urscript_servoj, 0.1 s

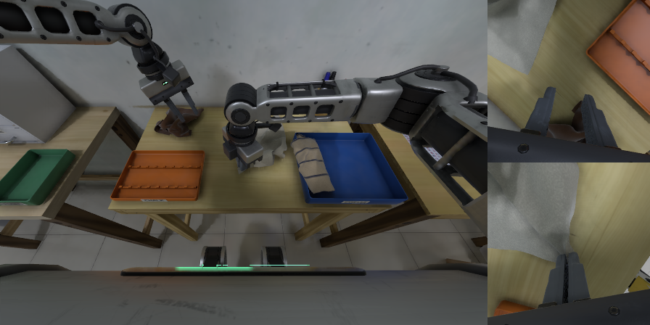R joints 79 15 -95 101 78 -85 142, 372 4 42, 0 0 -100, -83 -56 0, 2. L joints 109 39 -119 90 -64 64 -110, 493 162 132, 1 -25 -97, -48 85 -22, 34. Torso joints 335. Base. Head 0 56. Camera 111 0 446, 56 0 -83, 0 -100 0
servoj([1.3801, 0.2661, -1.6522, 1.7645, 1.3657, -1.4750, 2.4858]) # right
rq_move(250) # right
servoj([1.9011, 0.6851, -2.0687, 1.5724, -1.1185, 1.1206, -1.9228]) # left
rq_move(177) # left
set_torso([0.335])
set_base([0.000, 0.000, 0.0000])
set_head([-0.0013, 0.9798])

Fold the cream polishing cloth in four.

servoj([1.3701, 0.2804, -1.6556, 1.8233, 1.3494, -1.4811, 2.5591]) # right
rq_move(255) # right
servoj([1.9046, 0.6282, -2.0882, 1.5595, -1.1273, 1.1028, -1.7406]) # left
set_head([-0.0033, 0.9777])
